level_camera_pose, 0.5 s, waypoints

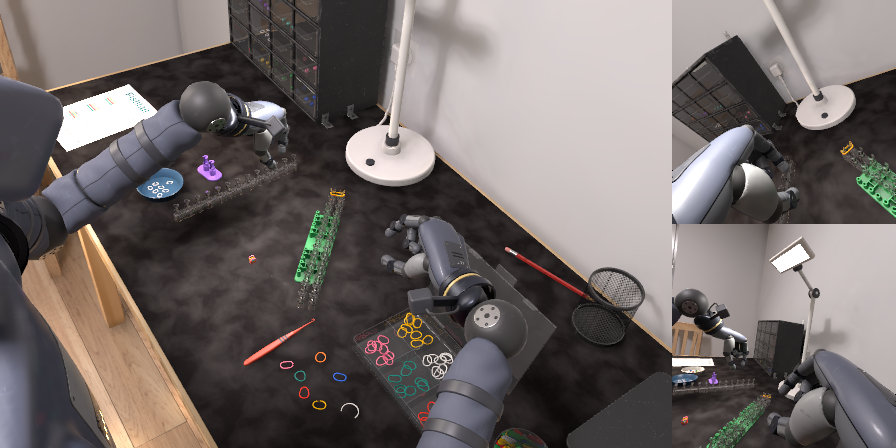R 113 690 675, -55 63 55, 11 -60 80, 13, tips 15 27 124, 15 67 125, 6 44 74, -10 40 66, -21 39 59. L -67 732 928, 18 98 12, -43 19 -88, 11, tips 15 -29 124, 15 -65 125, 6 -44 74, -10 -40 66, -21 -39 60. Camera 850, 3 69 72, 100 -5 0
R528672419445563555511440580013t500500500i500500500m500500500r500500500l500500500 L483683482518598512457519412011t500500500i500500500m500500500r500500500l500500500

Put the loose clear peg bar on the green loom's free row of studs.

R515682432455574550479436574014i500500501 L470684485503598522511521403011i500499500m500500499r500499499
